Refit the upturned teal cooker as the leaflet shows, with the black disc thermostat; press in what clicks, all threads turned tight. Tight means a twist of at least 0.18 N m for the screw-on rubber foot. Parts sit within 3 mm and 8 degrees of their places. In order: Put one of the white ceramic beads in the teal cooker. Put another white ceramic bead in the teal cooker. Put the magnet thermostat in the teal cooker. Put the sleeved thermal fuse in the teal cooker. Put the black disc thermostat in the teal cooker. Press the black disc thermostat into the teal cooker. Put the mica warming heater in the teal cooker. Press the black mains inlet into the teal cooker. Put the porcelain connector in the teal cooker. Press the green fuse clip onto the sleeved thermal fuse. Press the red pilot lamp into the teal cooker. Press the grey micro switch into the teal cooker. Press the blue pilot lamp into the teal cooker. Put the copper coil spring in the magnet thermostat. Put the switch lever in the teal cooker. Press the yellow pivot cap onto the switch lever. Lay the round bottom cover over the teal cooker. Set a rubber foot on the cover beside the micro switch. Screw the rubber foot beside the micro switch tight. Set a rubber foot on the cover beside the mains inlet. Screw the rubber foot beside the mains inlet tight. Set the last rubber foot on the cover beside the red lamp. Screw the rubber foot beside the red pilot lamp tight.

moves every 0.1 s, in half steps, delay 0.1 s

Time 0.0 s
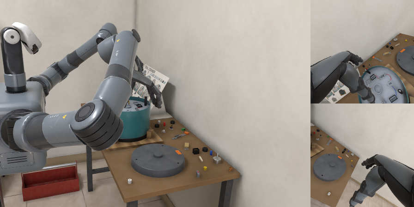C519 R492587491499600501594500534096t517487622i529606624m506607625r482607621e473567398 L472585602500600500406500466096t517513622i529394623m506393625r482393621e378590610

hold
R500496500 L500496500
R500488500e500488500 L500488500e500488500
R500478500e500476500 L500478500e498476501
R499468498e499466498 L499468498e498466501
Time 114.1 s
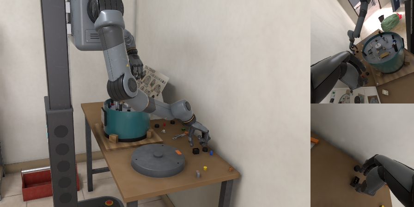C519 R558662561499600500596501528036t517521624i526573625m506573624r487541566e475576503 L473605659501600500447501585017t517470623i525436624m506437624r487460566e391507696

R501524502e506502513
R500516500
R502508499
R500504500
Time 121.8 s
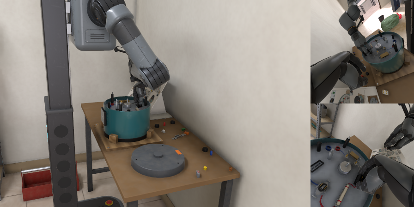C519 R484626613500600501463499593023t516527624i525567625m506567625r486543556e503562505 L473605658501600500447501585017t517470623i525436624m506437624r487460566e391507696

Rt502515496i499491497m500494498
R502502499t502514496i499492498
Rt502516496i499491498m500494498
Rt503522493i499488496m500491496
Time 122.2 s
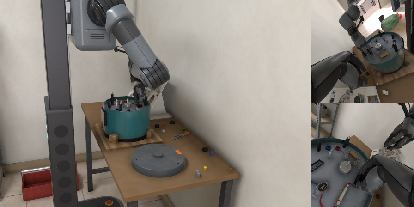C519 R484626613500600501463499593023t517527623i525567625m506567624r486543556e503562505 L473605659501600500447501585017t517470623i525436624m506437624r487460566e391507696

Rt505536485i498480493m500484493r500499501
Rt507545477i498475490m500479490
R503506501t506541481i498478492m500481492
R504512502t507544477i498476490m500479490r500501499
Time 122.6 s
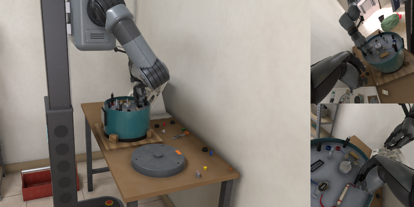C519 R484626613499600501463499593021t516529623i525566625m506566624r487542557e503562505 L473605658501600500447501585017t517470623i525436624m506437624r487460566e391507696

R505516504
R507520503
R508524505i498477491
R508528505
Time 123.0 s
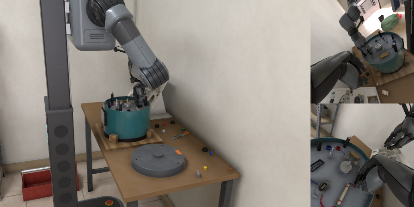C519 R483627613499600501463498593020t516529623i525565624m506566623r486543556e503562505 L473605658501600500447500585017t517470623i525436624m506437624r487460566e391507696

hold
R509524503
hold
R509524503
R509522503
R508516502
R507508503
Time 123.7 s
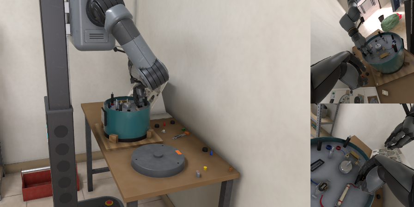C519 R483627613499600502462498593020t516528623i525564624m506565622r486543556e503563505 L472605658501600500447500585017t517470623i525436624m506437624r487460566e391508696

R506500501
R504492500
hold
hold
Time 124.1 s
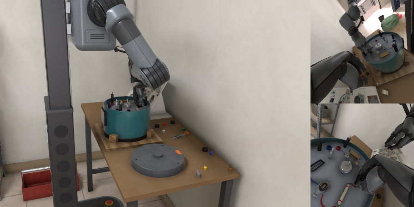C519 R483627613499600500462499593020t516528623i525565624m506566623r486543556e504562504 L473605659501600500447501585017t517470623i525436624m506437624r487460566e391507696

hold
Rt503525491i499488496m500489496
R504494502t500499500i500499500m500499500
Rt500499500i500501500m500501500
R503494501t500499500i500501500m500501500
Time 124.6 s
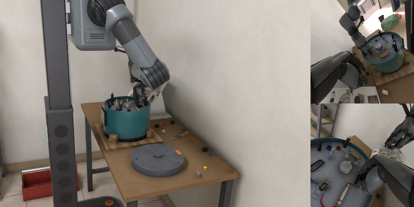C519 R484626613499600501463499593024t516526624i525566625m506567624r486543556e503562505 L473605659501600500447501585017t517470623i525436624m506437624r487460566e391507696

Rt500499500i500501500m500501500
Rt500498499i500501499m500502499
Rt500497499i500503499m500503499
hold
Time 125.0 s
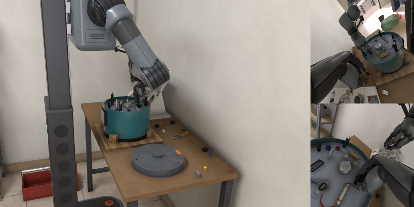C519 R484626613500600501463499593027t516525623i526569625m506569624r486543556e503562504 L473605659501600500447500585017t517470623i525436624m506437624r487460566e391507696

R500492500m500501500
R500478500i500499500m500498500
R500466500t500499501i500498501m500498501r500499503
R500464500501500502500t501500501i500499501m500499501r500499505
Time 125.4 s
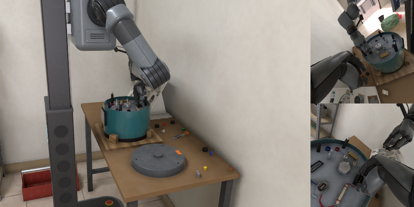C519 R484622613500600501463499593031t516523623i526570624m506570623r486543556e505561504 L473605659501600500447501585017t517470623i525436624m506437624r487460566e391507696

R499474498r500499505
R499488498499500503500t501501500r500499505
Rm500501501r500499505
Rr500499504
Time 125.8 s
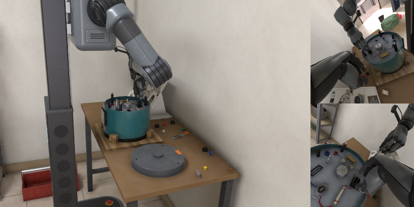C519 R484618613498600501463498593031t517522624i526570625m506569624r487542562e506560503 L473605659501600500447501585017t517470623i525436624m506437624r487460566e391507696

hold
R504490500500502500500r500499501 L501500502500502500500t500503500i500497500m500496500
R511470498500504500500 L502500503500508500500
R531458492500512500500 L503504505500518500500
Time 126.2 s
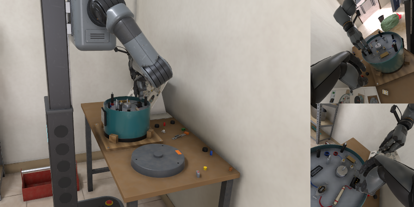C519 R485616613498600501464498593031t517523623i526570625m506571625r487540566e506559503 L473605659501600500448500586020t517471623i525435624m506435624r487460566e391508697

R558456486500522500500 L505510508500526500500
R575466483500530500500 L507520510500530500500t500501500
R585482476500534500500 L508532512500534500500
R585496473500536500500 L508542512500534500500
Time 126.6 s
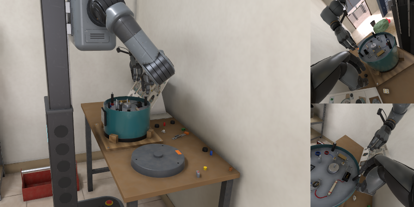C519 R498608609498600501481498598031t517523623i526570625m506570625r487540566e507555496 L474609661501600500467501594023t517473623i525433624m506433624r487460566e394519697

R582500473500536500500 L507550510500534500500
R576502470499536498500 L507562510501534502500
R570502464499538498500 L508576512501536502500
R562504460499538498500 L507582510500532500500
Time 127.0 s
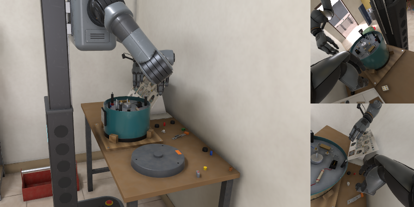C519 R516608602499600501509499600031t517523623i526570625m506570625r487540566e503554489 L476622663500600499493501600024t517473623i525433624m506433624r487460566e402535695

R554504458500536500500 L505578508502524499500
R545506452500536500500 L502566506502516499500
R536506448499536498500 L501548502502510499500
R528506444499536498500 L498530501
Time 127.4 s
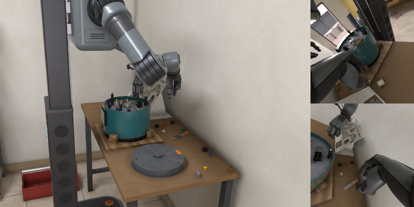C519 R527609592499600501537500593031t517523623i526570625m506570625r487540566e496553482 L477638665501600499510501599024t517473623i525433624m506433624r487460566e408545691

R517508439500536500500
R510510434500536500500 L500502500500500500500
R502510430499536498500
R493512426499536498500
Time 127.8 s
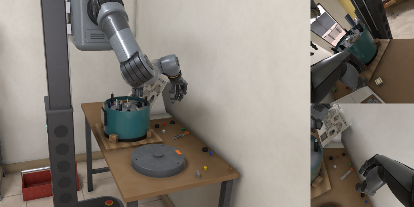C519 R531611578499600501561500579031t517523623i526570625m506570625r487540566e484553474 L477640665501600499512500599024t517473623i525433624m506433624r487460566e409546691

R487514420500536500500
R481516419500536500500
R476520418500538500500
R474524419498536501500
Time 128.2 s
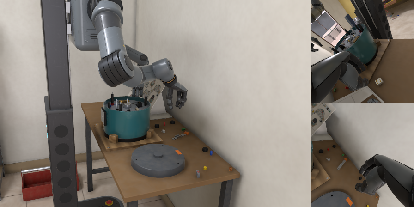C519 R527614560500600501581500559031t517523623i526570625m506570625r487540566e466550466 L477640665501600499511500599024t517473623i525433624m506433624r487460566e409545691

R472530423497532499500
R476532437499526498500
R483532456500518500500
R491524475500510500500
